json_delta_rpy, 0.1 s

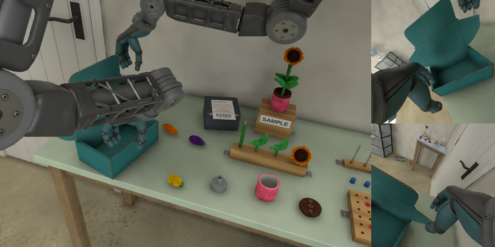R 430 95 998, -17 0 -99, 83 54 -14, 39, tips 15 20 124, 21 74 126, 4 74 125, -12 75 122. L 165 181 919, 0 2 -100, -72 -70 -1, 52, tips 15 -13 125, 21 -80 126, 4 -80 125, -13 -81 122. Base. Camera -440 314 1452, 71 -35 -61, -40 -91 5

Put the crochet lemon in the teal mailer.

{"left": {"position": {"x": -4.2, "y": -6.2, "z": -1.6}, "rotation": {"roll": 0.2, "pitch": -0.1, "yaw": -5.8}}}
